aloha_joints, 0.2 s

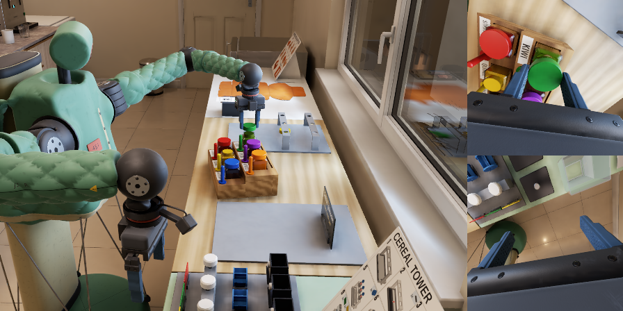R joints 14 109 -7 105 110 -92 12, 564 -687 291, 0 0 -100, 0 -100 0, 110. L joints 105 73 -95 124 98 -95 166, 607 384 176, 0 1 -100, 91 42 0, 53. Torso joints 499. Base. Camera 824 -1337 860, -14 89 -43, 99 17 2
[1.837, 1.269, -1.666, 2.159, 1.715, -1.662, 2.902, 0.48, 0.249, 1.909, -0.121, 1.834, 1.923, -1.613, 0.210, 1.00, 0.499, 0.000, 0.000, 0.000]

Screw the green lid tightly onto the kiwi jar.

[1.822, 1.274, -1.669, 2.164, 1.706, -1.645, 2.901, 0.38, 0.250, 1.909, -0.122, 1.835, 1.923, -1.612, 0.210, 1.00, 0.500, 0.000, 0.000, 0.000]
